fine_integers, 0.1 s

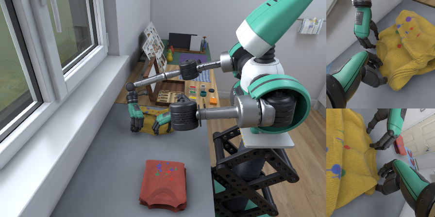R 584 -89 17, 21 20 -96, -69 72 -1, 28, tips 15 25 124, 21 69 126, 4 69 125, -13 69 122, -27 71 109. L 430 -88 18, -1 0 -100, -99 -13 1, 40, tips 15 -20 125, 21 -74 125, 4 -75 125, -13 -75 122, -28 -77 109. Base. Camera 356 834 783, 7 -83 -56, -99 -11 4
58375,-8852,1723,-10719,26543,1514,2847,1526,2546,12436,2083,6871,12551,407,6915,12490,-1262,6947,12166,-2734,7149,10949,43022,-8796,1804,23584,-20666,-185,3972,1526,-1977,12461,2086,-7441,12539,416,-7457,12537,-1255,-7522,12200,-2763,-7709,10923,0,0,0

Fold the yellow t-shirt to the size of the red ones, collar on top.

58409,-8791,1396,-10728,26545,1493,2883,1538,2512,12443,2088,6909,12488,409,6934,12496,-1266,6988,12169,-2727,7133,10948,43040,-8799,1468,23584,-20664,-191,3967,1527,-1968,12459,2089,-7431,12540,413,-7450,12541,-1258,-7505,12197,-2759,-7693,10923,-20,1,0
